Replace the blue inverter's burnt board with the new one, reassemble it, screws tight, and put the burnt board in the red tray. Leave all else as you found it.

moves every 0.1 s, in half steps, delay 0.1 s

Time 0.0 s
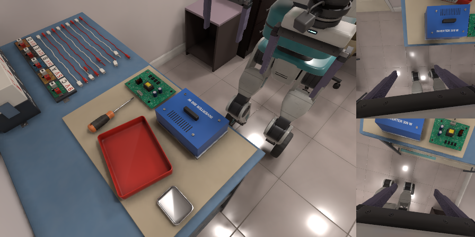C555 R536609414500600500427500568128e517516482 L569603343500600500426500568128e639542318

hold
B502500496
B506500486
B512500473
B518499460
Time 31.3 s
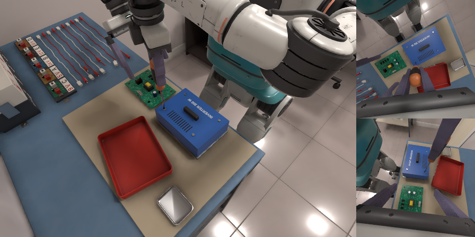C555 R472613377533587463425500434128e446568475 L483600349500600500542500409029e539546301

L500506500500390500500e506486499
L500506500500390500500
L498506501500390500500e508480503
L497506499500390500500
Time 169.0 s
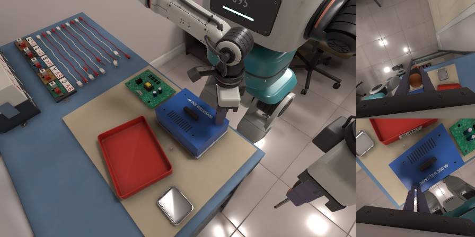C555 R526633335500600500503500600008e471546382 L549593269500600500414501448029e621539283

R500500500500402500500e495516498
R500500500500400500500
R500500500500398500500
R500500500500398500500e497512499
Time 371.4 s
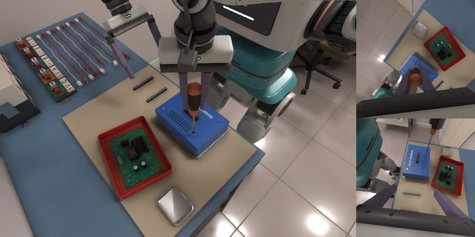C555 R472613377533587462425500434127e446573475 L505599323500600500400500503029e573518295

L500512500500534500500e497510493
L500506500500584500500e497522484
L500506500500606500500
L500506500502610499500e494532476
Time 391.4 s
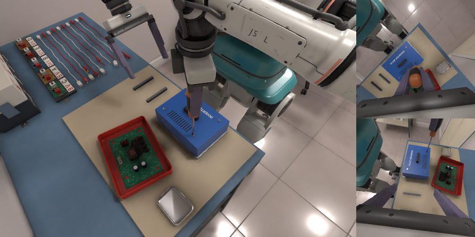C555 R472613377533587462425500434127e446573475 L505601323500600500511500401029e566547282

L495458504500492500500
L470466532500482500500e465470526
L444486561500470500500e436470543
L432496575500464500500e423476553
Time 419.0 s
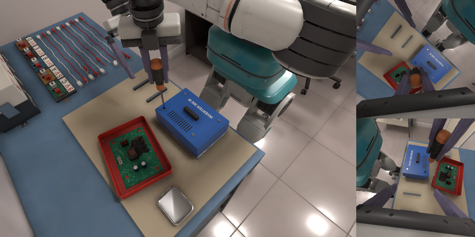C555 R472613377533587462425500434127e446573475 L483601349500600501600500503029e541539302

L499504498500608500500
L499504498500602500500e496518495
L500504500500564500500
hold
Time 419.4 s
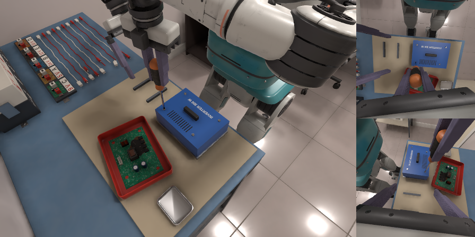C555 R472613377533587462425500434127e446573475 L483601349501600501576500435029e540543302

L500504500500506500500
hold
hold
L500504500500540500500
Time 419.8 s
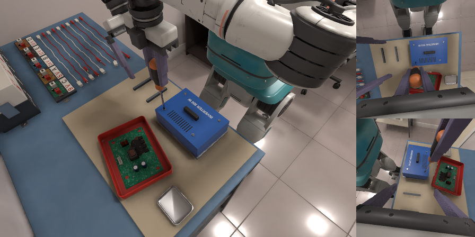C555 R472613377533587462425500434127e446573475 L483601349501600500569500428029e540543302

L499504498500578500500
L499504498500590500500e497514497
L501504497500584500500
L502504499500554500500
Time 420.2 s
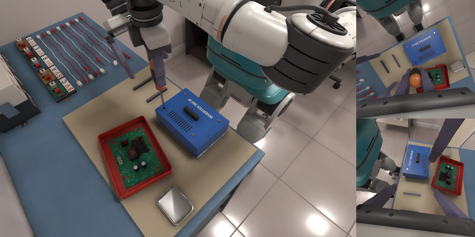C555 R472613377533587462425500434127e446573475 L483601349501600500531500405029e539545302

L500504500500522500500
hold
hold
L500504500500496500500
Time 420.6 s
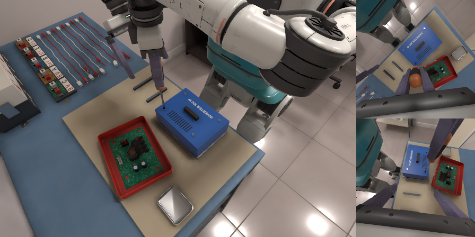C555 R472613377533587462425500434127e446573475 L483601349501600500510500400029e539547301

L500498500500488500500
L499478498500490500500
L503456503500494500500
L524466520500484500500e508474503
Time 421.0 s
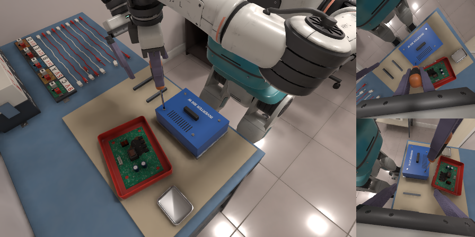C555 R472613377533587462425500434127e446573475 L482599349501600500515500401029e539546302

L545488539500470500500e513474499
L553496547500464500500
L553498547500462500500
L553498547502462499500
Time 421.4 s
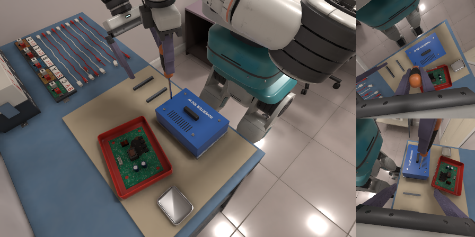C555 R472613377533587462425500434127e446573475 L491594356500600500534500406029e541540302

L550498546502458499500
L530498528500436500500e508474508
L508500509501412497500e512468508
L500500500502402499500e516468506
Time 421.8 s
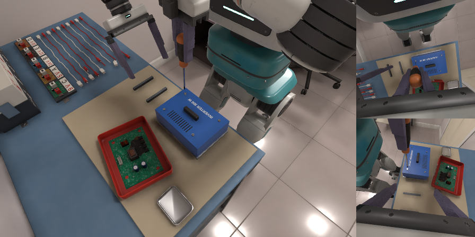C555 R472613377533587462425500434127e446573475 L501594365500600500566500425029e543536303

L499498498500400500500
L500498500500400500500e515468509
L500500500500400500500
L500500500500400500500e516468513
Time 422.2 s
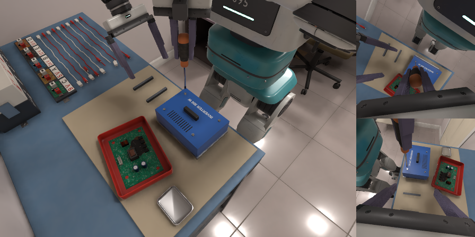C555 R472613377533587462425500434127e446573475 L501594365500600501600500492029e546529305

L500500500500400500500
L498498501500400500500e517466519
L500500500500400500500
L500500500500400500500e518464521
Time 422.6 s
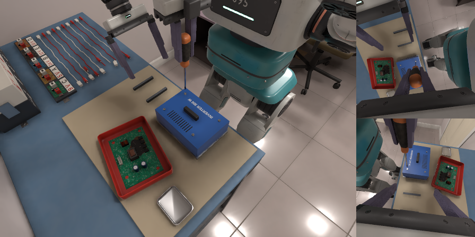C555 R472613377533587462425500434127e446573475 L501594365500600500577500564029e550522308

L500500500500400500500
L500498500500400500500e518466527
L499498498500400500500
L499498498500400500500e520466531
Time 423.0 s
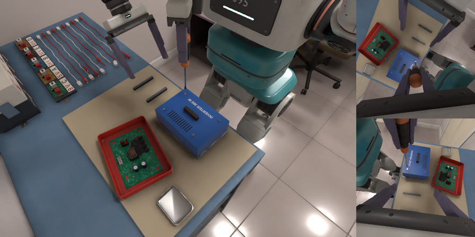C555 R472613377533587462425500434127e446573475 L501594365500600500510500599029e554514313

L500500500500400500500
L501500502500400500500
L500500500500408500500e511484519
L500500500500444500500
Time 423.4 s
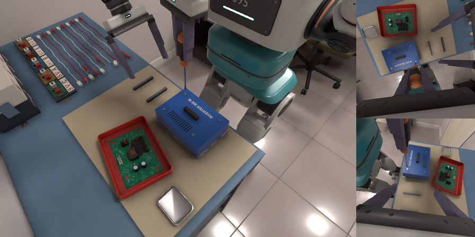C555 R472613377533587462425500434127e446573475 L501594365500600499438501578029e558507320

L500500500500482500500
hold
L500498500500500500500
hold
L500500500
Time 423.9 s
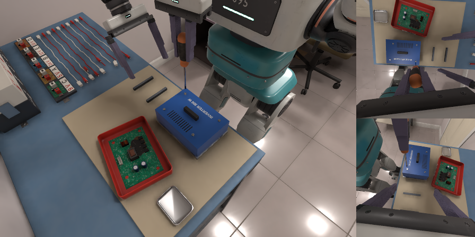C555 R472613377533587462425500434127e446573475 L500594364500600499420501560029e558506321

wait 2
L500500500500474500500e495508489
L502502499500450500500
L502518499500452500500
L501534502498464501500
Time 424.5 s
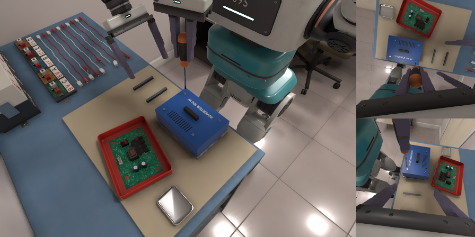C555 R472613377533587462425500434127e446573475 L501594364500600500410501544029e558507321

L500532500498480501500
L499520498501500502500
L500510500502546499500
L500506500500588500500
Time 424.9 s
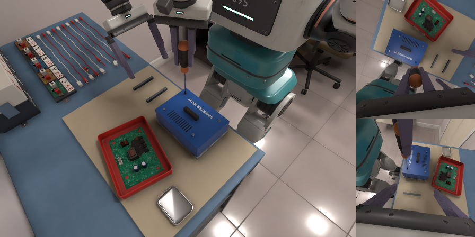C555 R472613377533587462425500434127e446573475 L501600364500600499404500529029e557507322

L500508500500606500500e481536462
L500508500500610500500e482536464
L500508500499612498500e480540465
L499508498499612498500e481542467
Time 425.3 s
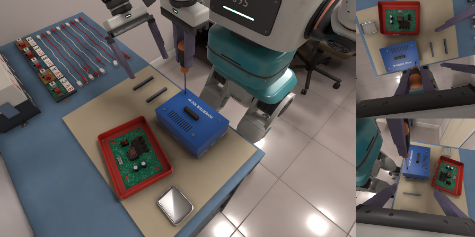C555 R472613377533587462425500434127e446573475 L501600365499600499449500586029e553513314

L499508498501610497500e482542469
L499508498500610500500e482540473
L501508497500612500500e483540475
L499508498500612500500e483540477
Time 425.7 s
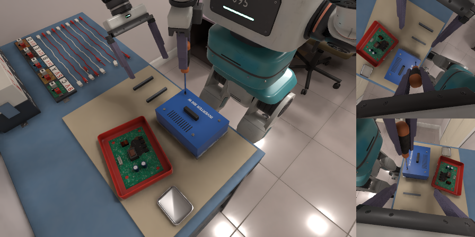C555 R472613377533587462425500434127e446573475 L501600365499600500530501596029e549522308

L499508498500610500500e483540481
L499508498500610500500e485538485
L499508498500612500500e485538485
L499508498500612500500e484538487
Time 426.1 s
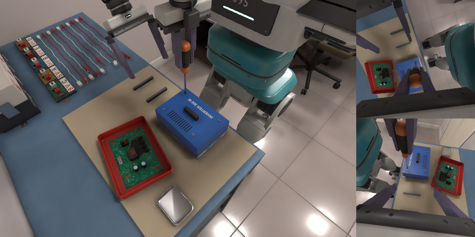C555 R472613377533587462425500434127e446573475 L501600365499600501591500542029e546530304

L499508498498610501500e486532493
L499508498498610501500e491524495
L499508498500612500500e491526493
L499508498500612500500e489530494
